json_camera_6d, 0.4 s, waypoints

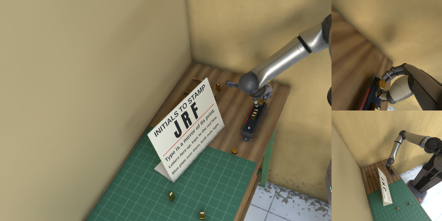R 353 -35 1277, 14 66 74, 70 -59 40, 30, tips 12 18 105, 20 60 105, 5 60 105, -8 34 55. Base. Camera 1023, -13 -66 -74
{"arm": {"position": [0.353, -0.035, 1.277], "rotation": [-0.702, -0.461, 0.543, 0.699, -0.591, 0.402], "gripper": 0.030, "thumb": [0.012, 0.018, 0.105], "index": [0.020, 0.060, 0.105], "middle": [0.005, 0.060, 0.105], "ring": [-0.008, 0.034, 0.055]}, "base": [0.000, 0.000, 0.000]}

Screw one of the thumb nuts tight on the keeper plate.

{"arm": {"position": [0.356, -0.034, 1.276], "rotation": [-0.969, 0.245, -0.036, -0.206, -0.715, 0.668], "gripper": 0.029, "thumb": [0.012, 0.018, 0.105], "index": [0.020, 0.060, 0.106], "middle": [0.005, 0.060, 0.105], "ring": [-0.008, 0.034, 0.055]}, "base": [0.000, 0.000, 0.000]}
